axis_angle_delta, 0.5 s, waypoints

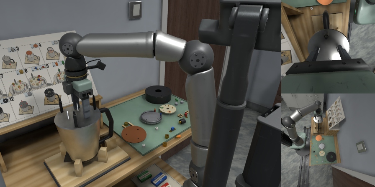R 388 265 232, 1 1 -100, -100 -3 -1, 66. Base. Camera -243 508 620, 70 -56 -45, -63 -78 0

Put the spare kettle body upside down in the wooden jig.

position: 0.0 -0.1 -2.3; rotation: 0.99 0.00 0.15 0.2; gripper: 5.6
base: 0.0 0.0 0.0
